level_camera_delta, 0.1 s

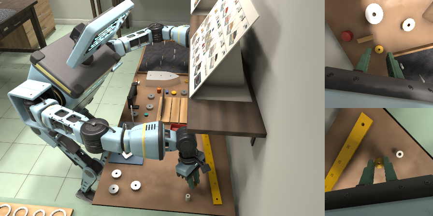R 113 819 528, 19 97 -17, -66 -1 -75, 22. L 229 802 1284, 0 100 -1, -82 0 57, 36. Base. Camera 862, -1 65 76, 100 1 0

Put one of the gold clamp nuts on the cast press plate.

R487484517498474505478 L500500500 B500500500
